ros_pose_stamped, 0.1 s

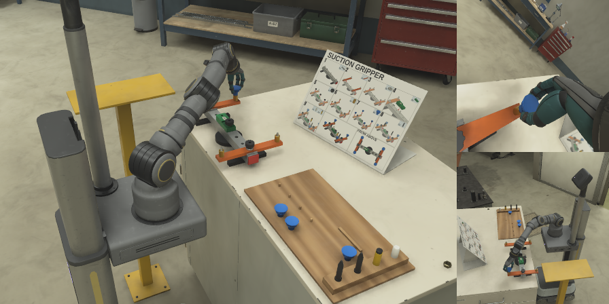R 531 449 1010, -2 0 -100, 86 51 -1, 26, tips 12 20 104, 20 58 105, 5 59 105. Base. Camera -215 -1050 1885, 35 74 -57, 90 -43 1
pose: {position: {x: 0.5312, y: 0.4491, z: 1.0098}, orientation: {x: -0.496, y: -0.868, z: 0.005, w: 0.006}}
gripper: {position: 0.0260}
thumb: {thumb_x: 0.0118, thumb_y: 0.0200, thumb_z: 0.1042}
index: {index_x: 0.0200, index_y: 0.0584, index_z: 0.1051}
middle: {middle_x: 0.0053, middle_y: 0.0588, middle_z: 0.1048}
base: {forward: 0.0000, left: 0.0000, turn_left: 0.000}

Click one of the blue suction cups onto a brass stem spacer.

pose: {position: {x: 0.5308, y: 0.4491, z: 1.0098}, orientation: {x: -0.496, y: -0.868, z: 0.005, w: 0.007}}
gripper: {position: 0.0251}
thumb: {thumb_x: 0.0123, thumb_y: 0.0195, thumb_z: 0.1042}
index: {index_x: 0.0200, index_y: 0.0585, index_z: 0.1051}
middle: {middle_x: 0.0053, middle_y: 0.0589, middle_z: 0.1049}
base: {forward: -0.0001, left: 0.0000, turn_left: 0.000}
